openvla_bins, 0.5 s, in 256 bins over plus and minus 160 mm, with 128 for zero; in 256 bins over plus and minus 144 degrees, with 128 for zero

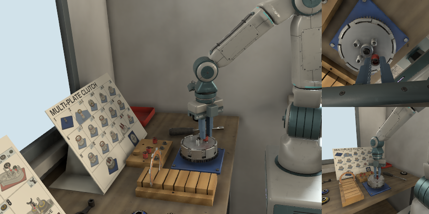R 151 90 1093, 6 93 36, 86 -23 45, 16. Base. Camera 1402, -6 -93 -35

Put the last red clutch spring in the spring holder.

93 102 131 128 128 128 23 128 128 128
